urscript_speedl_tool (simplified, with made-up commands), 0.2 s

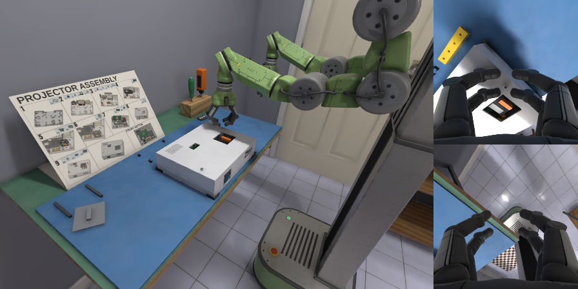R 288 378 1148, 0 100 0, 97 0 23, 47, tips 18 -32 147, 18 32 147, -18 31 146, -18 -32 147. L 44 413 813, 0 100 0, 98 0 22, 16, tips 18 16 130, 18 -16 131, -18 -16 131, -18 16 131. Base. Camera 506, 3 53 85, 100 -6 0

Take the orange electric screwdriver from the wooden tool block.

right: speedl(in_tool([0.000, 0.000, 0.000, 0.00, 0.00, 0.00]), a=5)
right: rq_move(159)
right: set_thumb([0.000, 0.000, 0.000])
right: set_index([0.000, 0.000, 0.000])
right: set_middle([0.000, 0.000, 0.000])
right: set_ring([0.000, 0.000, 0.000])
left: speedl(in_tool([-0.003, -0.003, -0.046, 0.00, 0.00, 0.00]), a=5)
left: rq_move(223)
left: set_thumb([0.000, 0.000, 0.000])
left: set_index([0.000, 0.000, 0.000])
left: set_middle([0.000, 0.000, 0.000])
left: set_ring([0.000, 0.000, 0.000])
set_base([0.000, 0.000, 0.00])
